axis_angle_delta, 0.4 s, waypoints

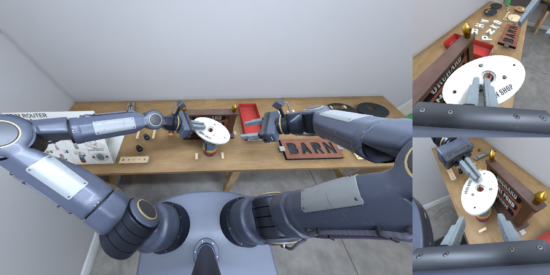R 367 -185 280, 33 71 -62, 90 -43 0, 60. L 437 -8 234, 27 -80 -54, -95 -31 0, 8. Base. Head -3 56. Camera 42 -5 729, 55 -3 -83, -6 -100 0

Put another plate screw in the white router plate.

right position: 0.0 0.1 0.0; rotation: -0.98 0.21 -0.01 0.1
left position: 0.0 0.1 -0.7; rotation: -0.96 -0.27 0.02 2.6; gripper: 0.0
base: 0.0 0.0 0.0
